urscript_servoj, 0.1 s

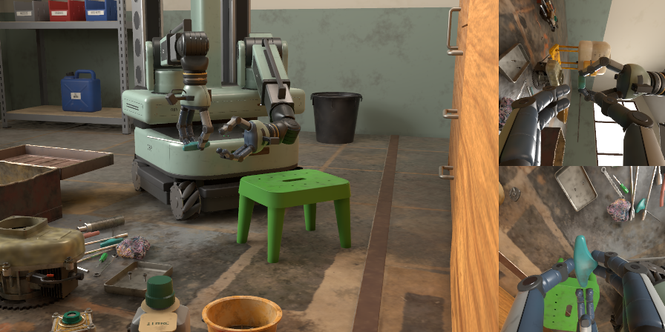R joints 15 94 136 0 -94 150, 586 -314 319, 0 0 -100, -97 -26 0, 23, tips 0 -18 145, 12 21 147, -12 23 144. L joints -20 66 98 106 -58 61, 561 -224 313, 27 -96 0, 0 0 100, 35, tips 0 27 146, 12 -26 146, -12 -26 146. Torso joints 18. Camera 1989 -900 585, -87 45 -21, 46 89 0
servoj([0.2630, 1.6367, 0.136, 0.0036, -1.6373, 2.6158]) # right
rq_move(209) # right
set_thumb([0.000, -0.018, 0.145]) # right
set_index([0.012, 0.021, 0.147]) # right
set_middle([-0.012, 0.023, 0.144]) # right
servoj([-0.3442, 1.1467, 0.098, 1.8539, -1.0124, 1.0643]) # left
rq_move(184) # left
set_thumb([0.000, 0.027, 0.146]) # left
set_index([0.012, -0.026, 0.146]) # left
set_middle([-0.012, -0.026, 0.146]) # left
set_torso([0.018])

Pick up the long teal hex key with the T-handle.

rq_move(241) # right
set_thumb([0.000, 0.000, 0.138]) # right
set_index([0.012, -0.002, 0.138]) # right
set_middle([-0.012, 0.015, 0.142]) # right
servoj([-0.4206, 1.1592, 0.122, 1.8929, -0.9374, 1.0527]) # left
rq_move(183) # left
